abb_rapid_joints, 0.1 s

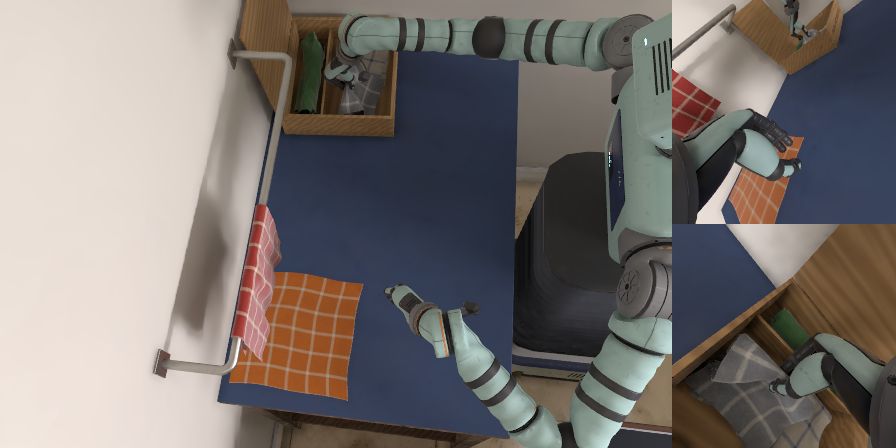R joints 61 34 -18 54 67 -98 39, 654 -310 81, -28 -4 -96, 96 0 -28, 1, tips 10 28 105, 14 41 105, 3 42 106. L joints 23 56 -12 121 84 -76 22, 470 231 122, 11 -9 -99, -76 64 -14, 20, tips 13 -23 104, 17 -55 105, 4 -56 105. Torso joints 227. Base. Camera 453 565 1364, 13 -37 -92, -99 -12 -9
T_ROB_R: MoveAbsJ [61.3,34.3,-17.7,54.4,67.2,-98.1,38.8], vmax, fine, tool0;
T_ROB_R: g_MoveTo 0.8;
T_ROB_R: Set_thumb [10.2,27.9,105.3];
T_ROB_R: Set_index [14.4,41.1,104.9];
T_ROB_R: Set_middle [2.7,41.5,105.5];
T_ROB_L: MoveAbsJ [23.2,56.2,-11.8,121.2,84.0,-76.3,22.4], vmax, fine, tool0;
T_ROB_L: g_MoveTo 19.8;
T_ROB_L: Set_thumb [12.9,-23.0,104.1];
T_ROB_L: Set_index [17.3,-55.3,105.2];
T_ROB_L: Set_middle [3.5,-55.6,104.9];
Set_torso [226.6];
Set_base [0.0,0.0,0.0];

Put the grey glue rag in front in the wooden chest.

T_ROB_R: MoveAbsJ [60.4,34.3,-17.9,54.4,65.6,-94.9,37.5], vmax, fine, tool0;
T_ROB_R: g_MoveTo 0.0;
T_ROB_R: Set_thumb [14.6,47.7,98.7];
T_ROB_R: Set_index [16.0,29.9,100.1];
T_ROB_R: Set_middle [3.6,36.0,102.8];
T_ROB_L: g_MoveTo 19.9;
T_ROB_L: Set_thumb [13.1,-22.4,104.4];
T_ROB_L: Set_middle [3.6,-55.5,104.9];
